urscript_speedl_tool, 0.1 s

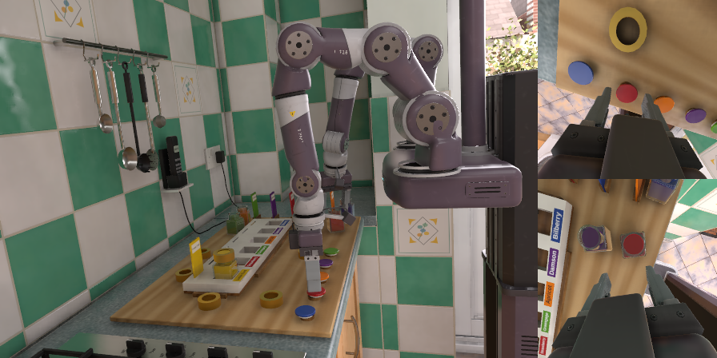R 174 332 1242, -4 95 30, 99 -1 16, 64. L 62 386 845, 0 100 0, 8 0 100, 56. Base. Camera 443, -2 18 98, 100 10 0

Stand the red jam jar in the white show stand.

speedl(in_tool([0.000, 0.000, 0.000, 0.00, 0.00, 0.00]), a=5) # right
rq_move(81) # right
speedl(in_tool([0.000, 0.000, 0.000, 0.00, 0.00, 0.00]), a=5) # left
rq_move(103) # left
set_base([0.000, 0.000, 0.00])
